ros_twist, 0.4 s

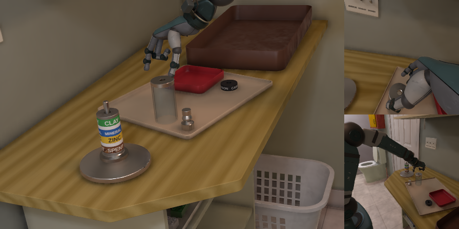R 651 9 144, 27 39 -88, 82 -57 0, 48, tips 15 4 124, 15 90 126, 6 44 74. Base. Camera 374 1159 565, 20 -89 -42, -98 -17 -10

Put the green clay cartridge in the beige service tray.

twist: {linear: {x: 0.067, y: 0.195, z: 0.066}, angular: {x: -0.01, y: -0.01, z: 0.32}}
gripper: {position: 0.048}
thumb: {thumb_x: 0.000, thumb_y: 0.000, thumb_z: 0.000}
index: {index_x: 0.000, index_y: 0.000, index_z: 0.000}
middle: {middle_x: 0.000, middle_y: 0.000, middle_z: 0.000}
cmd_vel: {linear: {x: 0.000, y: 0.000}, angular: {z: 0.000}}
